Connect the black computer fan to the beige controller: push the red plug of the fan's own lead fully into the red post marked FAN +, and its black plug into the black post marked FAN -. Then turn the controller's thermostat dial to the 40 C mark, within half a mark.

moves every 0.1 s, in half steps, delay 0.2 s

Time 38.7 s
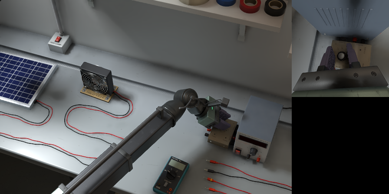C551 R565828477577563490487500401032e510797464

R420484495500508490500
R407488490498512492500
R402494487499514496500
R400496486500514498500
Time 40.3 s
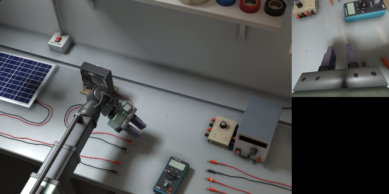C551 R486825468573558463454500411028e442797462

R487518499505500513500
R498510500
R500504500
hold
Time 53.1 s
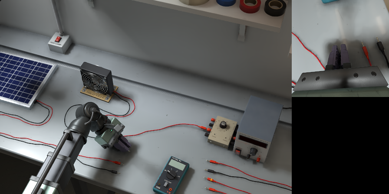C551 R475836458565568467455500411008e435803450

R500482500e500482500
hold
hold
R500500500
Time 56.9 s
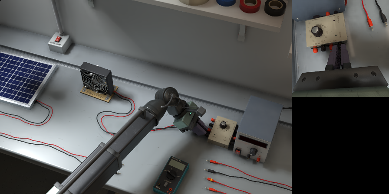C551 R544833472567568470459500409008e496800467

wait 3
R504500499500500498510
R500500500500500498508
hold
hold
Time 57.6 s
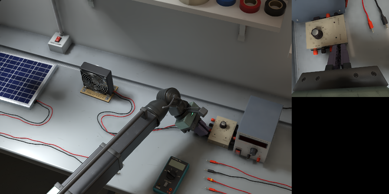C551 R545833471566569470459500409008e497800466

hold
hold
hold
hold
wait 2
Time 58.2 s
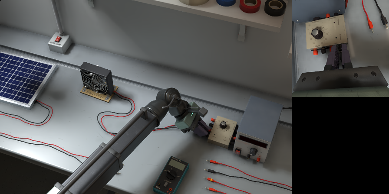C551 R545833471567568470459500409016e497800466

R500496500
R500486500e500486500
R500478500e500478500
R500478500e500478500
hold
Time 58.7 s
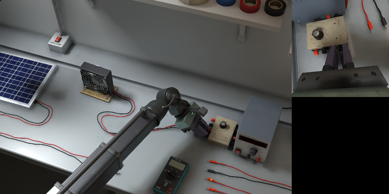C551 R545832471567568470459500409016e497799466

hold
hold
hold
R500500502500502500523
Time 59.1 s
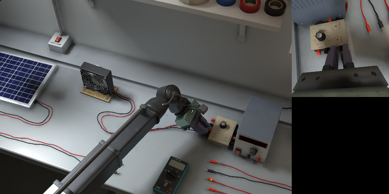C551 R545829471567568470459500409016e497796466

R506498509500506498500
R516494517497512497500
R525492527497520495500
R533490535496526493500
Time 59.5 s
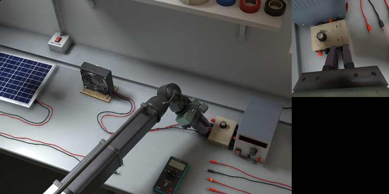C551 R546829472567567468456500410018e498796468

R542490537496528493500
R547492532497528495500
R546498509500520500500
R542506488503510503500
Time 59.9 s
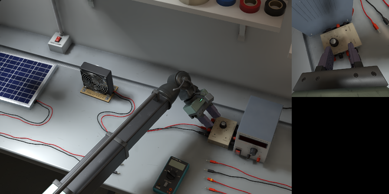C551 R554827479562563453439500421039e507796481

R534506477503502505500
R522506480503500503500
R513502486
R510500491
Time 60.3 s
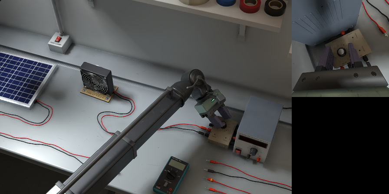C551 R563828477557565450434500425039e518796483

hold
hold
hold
R500500500500500500462
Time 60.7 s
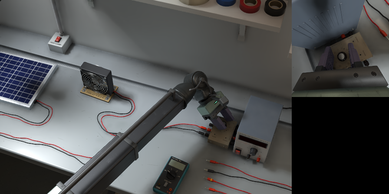C551 R564828476557565450434500425039e520796481

hold
hold
hold
hold
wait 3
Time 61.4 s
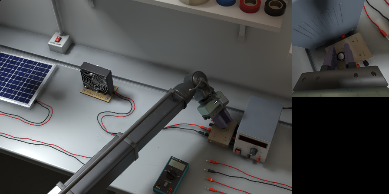C551 R564828476557565450434500425021e520796481

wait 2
R500500500500492500500
R500500502500486500500
R499500502500478502500
R499500504500472502500
R499500504500468500500
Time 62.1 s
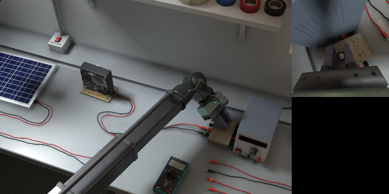C551 R564828476559565453438500422021e519796480

R499500504500466500500
R499500502500466500500
R500500502500466500500
R501500504500466500500
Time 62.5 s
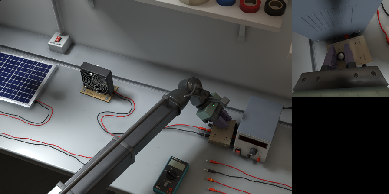C551 R564828477568566468458500409021e514796474

R501500504500466500500
R500500502500466500500
R500500502500466500500
R500500502500466498500
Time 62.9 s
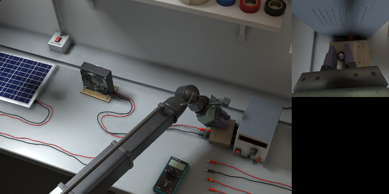C551 R564828478574566487483500402021e511796466

R501500504500466500500
R501500504500466500500
R500500502500466500500
R498500500500466500500
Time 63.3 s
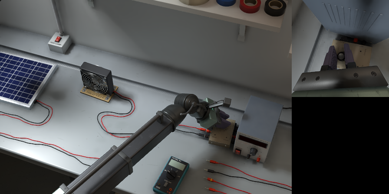C551 R564828478575566507509500400021e510796458

R499502502500468500500
R500500502500472500500
R500500502500476500500
R500500502500480500500
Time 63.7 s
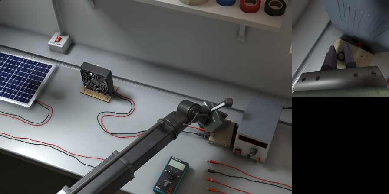C551 R564828479571566525534500406021e511796450

R500500502500488500500
R502500500500494500500
hold
hold
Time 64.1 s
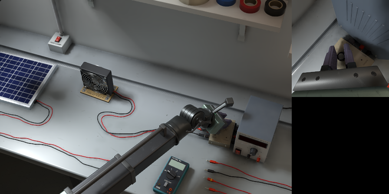C551 R564828480567565535547500412021e513796446

R492498502
R479496507501500498500
R461494518503500495500
R447496526
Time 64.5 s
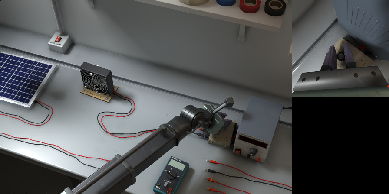C551 R564828480566565536548500412021e512796445

R435496537501502498500
R432496543500506500500
R437500546499506502500
R445502544499506502500
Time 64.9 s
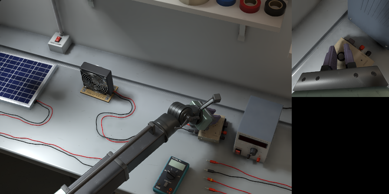C551 R553827485568563537547500412021e502796450

R455504536499504502500
R467506527499502504500
R481506515499502504500
R489504507
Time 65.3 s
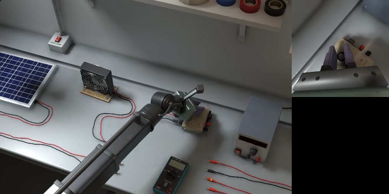C551 R540827495569564533543500410021e491796459

R496502501498500500500
hold
R500502500
hold
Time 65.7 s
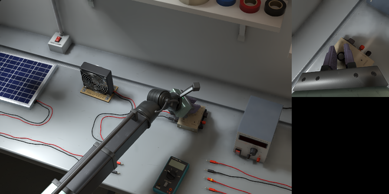C551 R538828497568566532543500410021e489796462

R500502500500500500517
hold
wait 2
R500502500
hold
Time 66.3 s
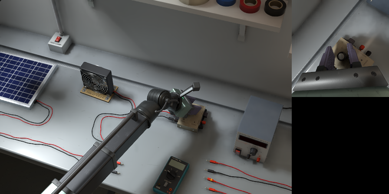C551 R538828497568566532543500410038e489796462

hold
hold
R491494496501500498500
R479488489504500493500
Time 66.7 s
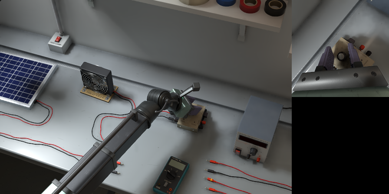C551 R538828497568566532543500410038e489796462

R462480480507504486500
R449474476508508482500
R439470472507514480500
R439470468508520482500
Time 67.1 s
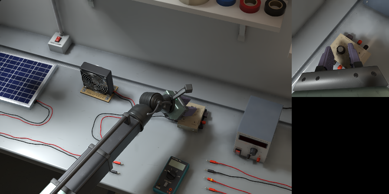C551 R532825494573560533541500409038e483796459

R444474473506520484500
R453476477505516486500
R465484484503512489500
R477490489500510492500
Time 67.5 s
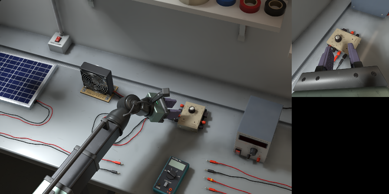C551 R519819488584547525528500404038e466796454

R490496494
hold
R500498500
hold
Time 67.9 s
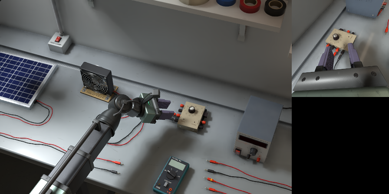C551 R514817485588543520523500403038e459796454

hold
hold
hold
hold
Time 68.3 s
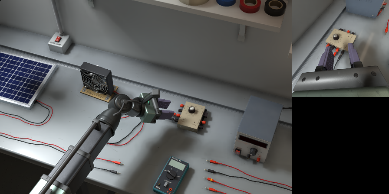C551 R514817485588543520523499403038e459796454

hold
hold
hold
hold
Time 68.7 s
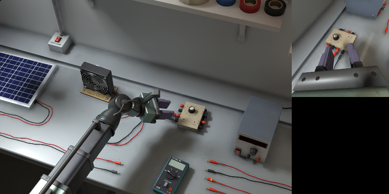C551 R514817485588543520523499403038e459796454

hold
hold
hold
hold
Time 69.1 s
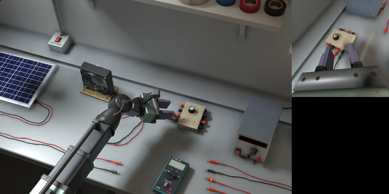C551 R514817485588543520523499403038e459796454

done
